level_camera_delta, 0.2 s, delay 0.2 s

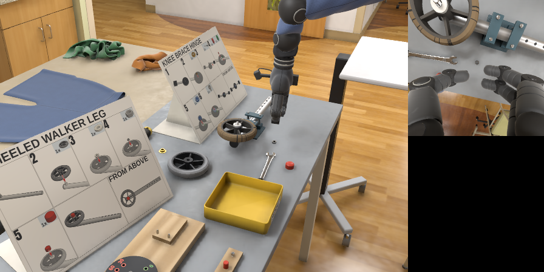R 237 667 1236, -2 100 1, 23 -1 97, 25, tips 0 -25 159, 15 24 160, -15 22 159. Base. Camera 1585, 0 51 86, 100 -1 0

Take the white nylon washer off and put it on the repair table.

R416474478499505498501t500500500i500499500m500502500 B500500500
